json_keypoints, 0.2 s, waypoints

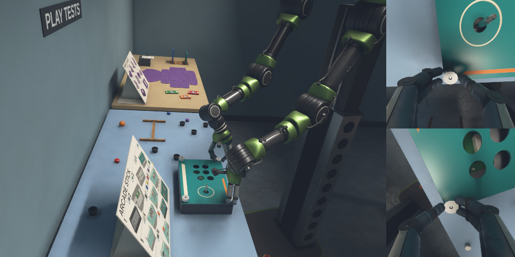R 505 35 78, 1 -1 -100, 87 -49 1, 18, tips 0 -19 145, 12 16 146, -12 16 147. L 568 299 78, 0 2 -100, -39 -92 -1, 30, tips 0 24 146, 12 -23 147, -12 -23 147. Base. Camera 1041 1074 820, -31 -83 -46, -95 31 8
{"right": {"points": [504.3, 36.6, 197.7, 488.4, 44.5, 77.6, 521.4, 25.9, 78.0], "thumb": [0.0, -18.8, 144.9], "index": [11.5, 15.9, 146.4], "middle": [-11.5, 16.5, 146.8]}, "left": {"points": [568.3, 296.7, 198.4, 558.1, 275.7, 78.1, 577.3, 321.6, 78.7], "thumb": [0.0, 24.3, 145.5], "index": [11.5, -22.6, 146.8], "middle": [-11.5, -22.5, 146.7]}, "base": [0.0, 0.0, 0.000]}

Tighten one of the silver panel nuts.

{"right": {"points": [504.1, 36.7, 198.5, 504.2, 47.5, 78.5, 503.8, 25.0, 78.6], "thumb": [0.0, -9.9, 141.8], "index": [11.5, 7.8, 143.4], "middle": [-11.5, 6.5, 142.7]}, "left": {"points": [567.1, 296.4, 199.3, 566.4, 272.0, 79.3, 569.1, 321.3, 79.4], "thumb": [0.0, 24.6, 145.5], "index": [11.5, -22.1, 146.8], "middle": [-11.5, -22.4, 146.6]}, "base": [-0.5, 0.4, 0.000]}
